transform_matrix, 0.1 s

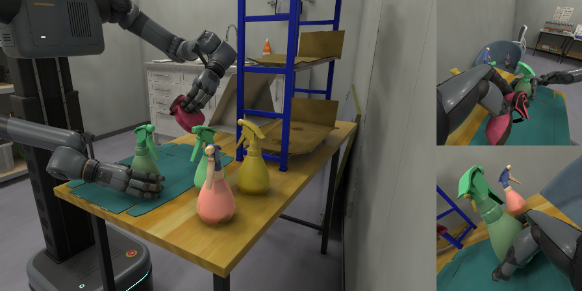R 509 -32 41, 21 90 -38, 98 -21 3, 96, tips 17 -18 119, 29 109 122, 6 112 121, -19 113 118. L 505 137 215, -44 -47 -76, -73 68 1, 5, tips 9 -26 123, 23 -46 123, 6 -51 126, -12 -46 120. Base. Camera 1148 -534 413, -58 75 -34, 79 61 -1
right matrix: 0.054 0.977 0.207 0.509 0.379 -0.212 0.901 -0.032 0.924 0.029 -0.382 0.041; gripper: 0.096; thumb: 0.017 -0.018 0.119; index: 0.029 0.109 0.122; middle: 0.006 0.112 0.121; ring: -0.019 0.113 0.118
left matrix: -0.516 -0.733 -0.443 0.505 -0.561 0.680 -0.471 0.137 0.647 0.005 -0.763 0.215; gripper: 0.005; thumb: 0.009 -0.026 0.123; index: 0.023 -0.046 0.123; middle: 0.006 -0.051 0.126; ring: -0.012 -0.046 0.120
base: 0.000 0.000 0.000

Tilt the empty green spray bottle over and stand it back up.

right matrix: 0.055 0.977 0.207 0.508 0.379 -0.212 0.901 -0.034 0.924 0.029 -0.381 0.042; thumb: 0.017 -0.019 0.119; index: 0.030 0.113 0.119; ring: -0.019 0.112 0.118
left matrix: -0.516 -0.733 -0.443 0.505 -0.562 0.680 -0.470 0.137 0.646 0.007 -0.763 0.215; gripper: 0.000; thumb: 0.018 -0.045 0.119; index: 0.022 -0.038 0.120; middle: 0.006 -0.042 0.122; ring: -0.012 -0.046 0.121
